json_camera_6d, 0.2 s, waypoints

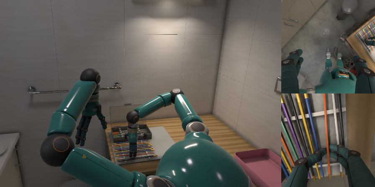R -49 351 1330, -2 94 33, 14 33 -93, 7, tips 0 -13 146, 12 12 147, -12 11 147. L -193 163 927, -3 94 33, 50 -28 82, 126, tips 0 75 145, 12 -74 147, -12 -74 147. Base. Camera 806, 2 -94 -33
{"right": {"position": [-0.049, 0.351, 1.330], "rotation": [0.990, -0.025, 0.142, 0.142, 0.335, -0.932], "gripper": 0.007, "thumb": [0.000, -0.013, 0.146], "index": [0.012, 0.012, 0.147], "middle": [-0.012, 0.011, 0.147]}, "left": {"position": [-0.193, 0.163, 0.927], "rotation": [-0.866, -0.188, 0.464, 0.500, -0.277, 0.821], "gripper": 0.126, "thumb": [0.000, 0.075, 0.145], "index": [0.012, -0.074, 0.147], "middle": [-0.012, -0.074, 0.147]}, "base": [0.000, 0.000, 0.000]}

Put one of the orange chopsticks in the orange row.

{"right": {"position": [-0.049, 0.351, 1.330], "rotation": [0.990, -0.024, 0.142, 0.142, 0.334, -0.932], "gripper": 0.001, "thumb": [0.000, -0.009, 0.146], "index": [0.012, 0.007, 0.147], "middle": [-0.012, 0.006, 0.147]}, "left": {"position": [-0.193, 0.163, 0.928], "rotation": [-0.866, -0.188, 0.464, 0.500, -0.277, 0.821], "gripper": 0.126, "thumb": [0.000, 0.075, 0.145], "index": [0.012, -0.074, 0.147], "middle": [-0.012, -0.074, 0.147]}, "base": [0.000, 0.000, 0.000]}
